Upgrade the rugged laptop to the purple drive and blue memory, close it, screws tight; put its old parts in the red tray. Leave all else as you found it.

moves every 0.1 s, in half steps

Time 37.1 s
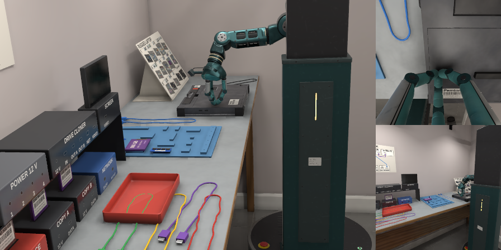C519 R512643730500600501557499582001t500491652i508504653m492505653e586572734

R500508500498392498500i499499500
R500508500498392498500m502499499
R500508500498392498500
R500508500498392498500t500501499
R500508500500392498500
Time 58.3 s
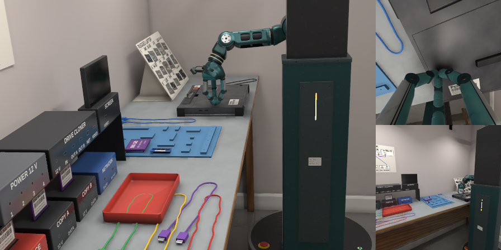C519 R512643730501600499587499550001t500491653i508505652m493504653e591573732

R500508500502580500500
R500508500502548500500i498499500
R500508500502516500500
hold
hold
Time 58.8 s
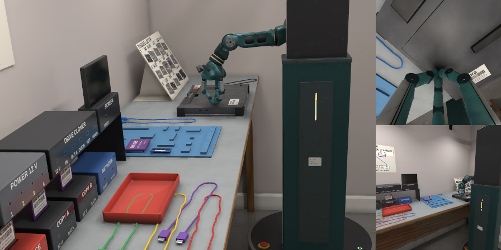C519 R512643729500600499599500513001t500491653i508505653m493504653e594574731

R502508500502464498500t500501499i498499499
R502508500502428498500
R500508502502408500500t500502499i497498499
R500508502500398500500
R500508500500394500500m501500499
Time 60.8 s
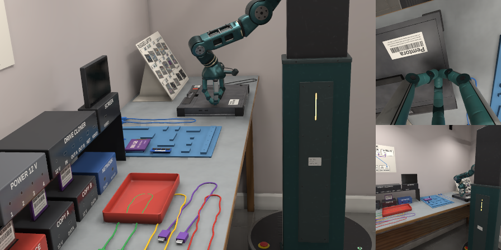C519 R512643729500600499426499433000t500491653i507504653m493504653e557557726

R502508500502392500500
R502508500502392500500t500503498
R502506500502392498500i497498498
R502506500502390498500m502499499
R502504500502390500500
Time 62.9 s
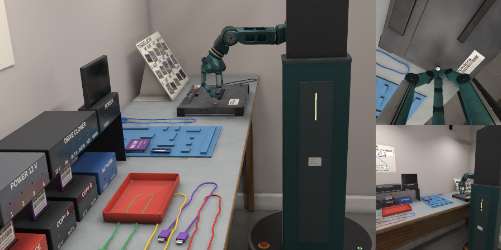C519 R512636731500600500597500477002t500491653i508504653m492505652e595574730

R494500536500594500500
R494498538502596500500
R494500540502596498500
R490500539502596498500
R490500541502598500500
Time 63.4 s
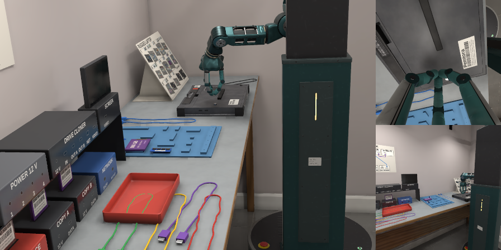C519 R510636741500600499543499409002t500491653i508504653m492505652e583571729

R491498543500596500500
R493498543500596498500
R495500544500596498500
R497500546502596498500
R499500546500594498500
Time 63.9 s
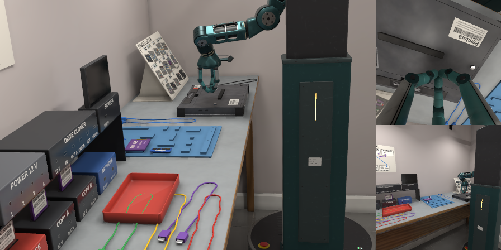C519 R509636753500600500454500411002t500491653i508504653m492505652e565563734

R501498545500594500500
R505498545500596500500
R509498548500596498500
R509498548500594498500
R509498548502594502500
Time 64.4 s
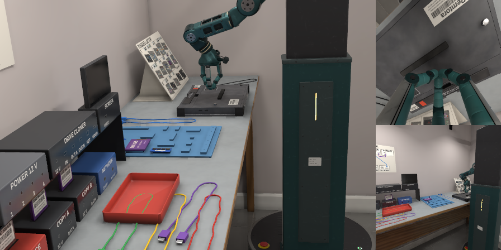C519 R510636766500600500402500482002t500491653i508504653m492505652e550549747

R509498546501594504500
R515498545500594502500
R519498545498594500500
R526500542498594498500
R528500539498594498500
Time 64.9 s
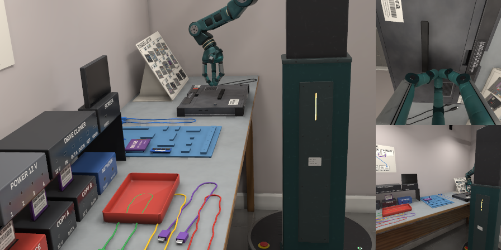C519 R515636778500600501425499566002t500491653i508504653m492505652e552545762

R531502537498594498500
R531500537500594500500
R531500535500596500500
R533500533500596500500
R533500533502594500500
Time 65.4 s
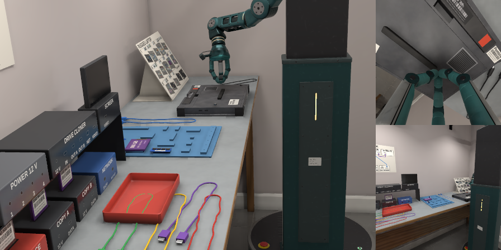C519 R523636788501600500507500600002t500491653i508504653m492505652e571558765

R534500532502594500500
R536500528500596500500
R536500526500596500500
R539502524502596500500
R539500522502594500500
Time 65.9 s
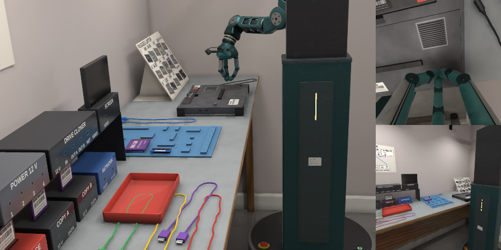C519 R533636796501600500583500556002t500491653i508504653m492505652e588569756

R539500520502594500500
R538500518500596500500
R536500518500596500500
R533500519502596498500
R531502519502594498500
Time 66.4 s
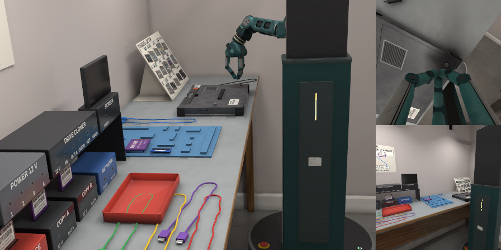C519 R543636802500600499595500468002t500491653i508504653m492505652e599573744

R529500519502588498500
R517500511502554500500
R504500503500520500500
hold
R500502500
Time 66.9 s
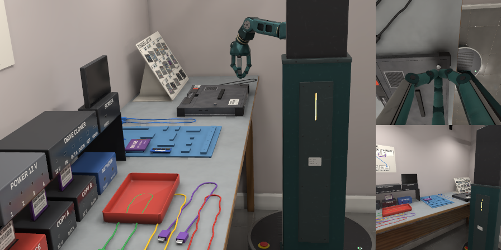C519 R547635804500600500573500432002t500491653i508504653m492505652e601574741

R500504500
R500518498502498498500
R500532498
R500534500
R500526502
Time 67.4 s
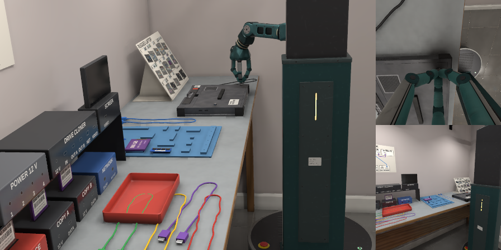C519 R547641804501600500574500432002t500491653i508504653m492505652e600574741

R500520500
R500516500
R500514498
R500516498500494500500m501499500
R502518498498464498500
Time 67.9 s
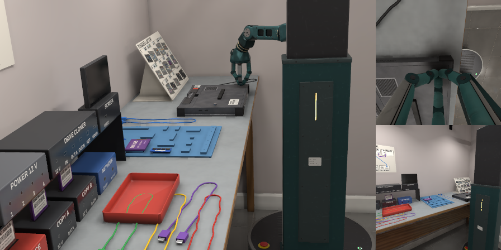C519 R547644804500600501575501434001t500491652i508504653m492505652e600574742

R502518498496434497500m501499501
R502518498496416497500
R502518498498404498500
R502518500498396500500
R502518500496392499500
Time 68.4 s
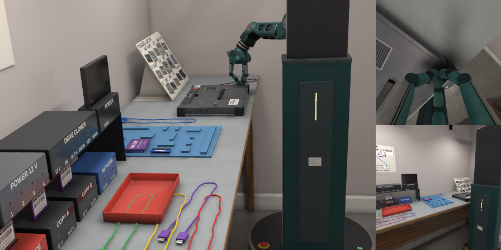C519 R547644804501600501600499506001t500491652i508505652m492504652e597572750

R502516500496392499500
R502514500498392500500m502499501
R502514500498392498500t500501500
R502512500496392497500i498499500
R500512502496392497500
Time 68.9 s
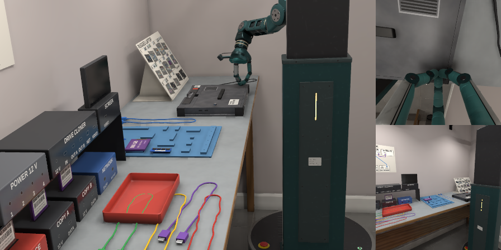C519 R547644804500600501548498588001t500491653i508505653m493504653e587564766

R500512502498392498500
R500512500498394498500
R500512500498394498500t500502499i498499499
R500512500498392498500
R500512500498392498500
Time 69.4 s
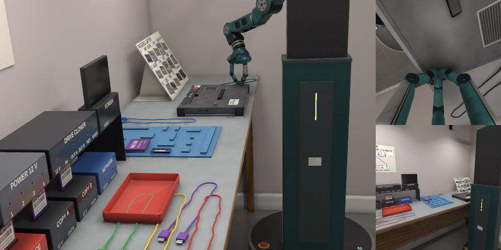C519 R547644804500600501451499587001t500491653i508504653m493504653e574554775

R500512500498392498500
R500512500498392498500
R500512500498392498500
R500512498498394500500i497498499
R500512498500394500500m500500501
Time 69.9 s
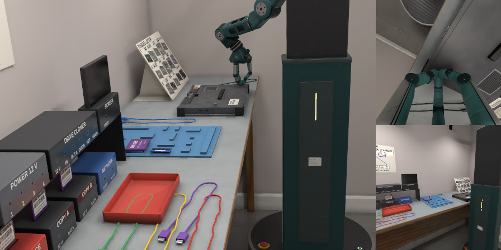C519 R547643805500600500400500506001t500491653i508505653m493504653e573559765

R500512498500392498500t500503499m499500500
R500512498500392498500
R500512498500392498500
R500512498500392500500t500503498
R502512498500394500500i496498499
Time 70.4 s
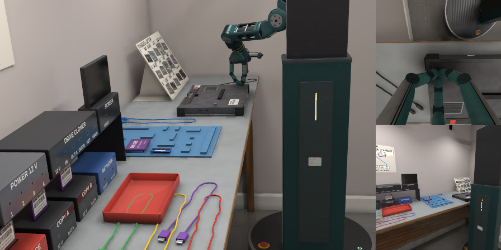C519 R547643804501600500434500425001t500491653i508504652m493504652e585569750

R502512498500394500500
R502512498500392500500
R502512500500396500500
R502512498500408500500
R502512498500418500500
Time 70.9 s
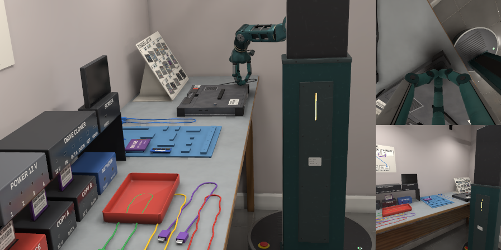C519 R547643804501600500534500406001t500491652i507504653m492504652e598573742

R502512500500446500500
R500510500500478500500t500503499
hold
Rm501499500
hold
R500504500
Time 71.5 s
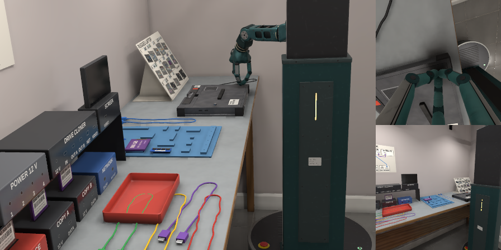C519 R547643804501600501556500417000t500492652i507504653m492504653e599574741

R500496500498502500500
R502494500498530500500t500501499
R502496500500564500500t500501500i498499499
R500498498502584500500t500501500i500500499
R498500500502596500500t500501500
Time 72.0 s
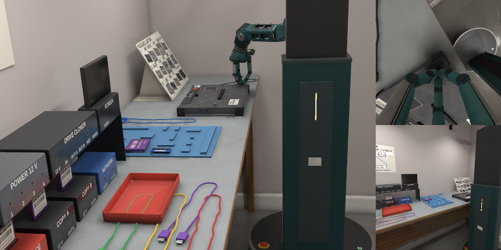C519 R547643804501600500518500402001t500491653i507504653m492505653e597573742

R498500502502604500500m501500499
R498500502502606500500
R498500502500606500500
R498500500500606500500
R498498500500606500500
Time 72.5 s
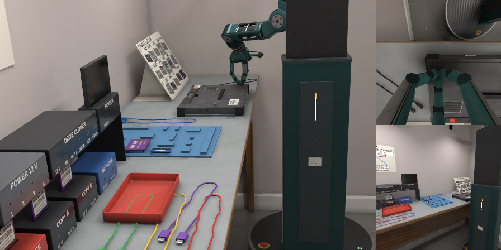C519 R547643804500600501428501431001t500491653i508505653m492505653e584568751

R498498500500606500500
R500500500498606500500
R500500500498606500500
R500500502500606500500
R500500502500606502500
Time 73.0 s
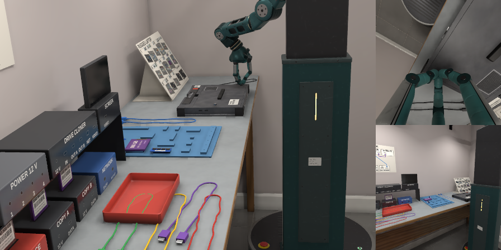C519 R547643804501600501403501524001t500491653i508505653m492505653e572558766

R500498500500606502500
R502498500500604502500
R502498500500604502500
R502500500500606502500
R502500500500606502500
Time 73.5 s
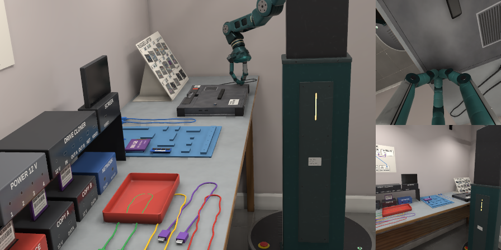C519 R547642804501600501469499595001t500491653i508505653m492505653e577557773

R502500500500606502500
R500502500500606500500
R500502500500606500500
R502500500502606502500
R502500500502606502500
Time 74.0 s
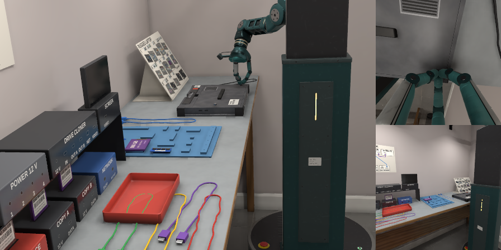C519 R547642804501600500564499577001t500491653i508505653m492505653e590566763

R502500498502604500500
R500500498502604500500
R500502498502606500500
R500502500502606500500
R500500500504602501500
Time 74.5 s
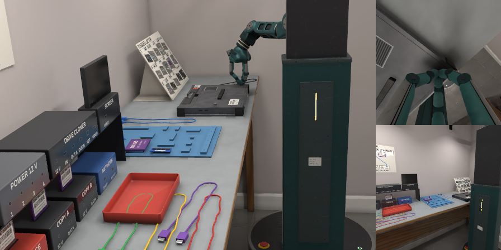C519 R547642804501600499599499487001t500491653i508505653m492505653e598573748

R500500500504594501500
R500502500502584500500
R500500500502556500500
hold
hold
